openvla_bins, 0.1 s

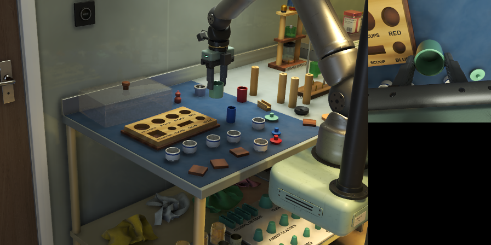R 108 -128 1885, -2 92 39, 73 -25 64, 48. Camera 738, 3 -92 -39

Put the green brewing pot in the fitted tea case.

112 129 118 128 128 128 102
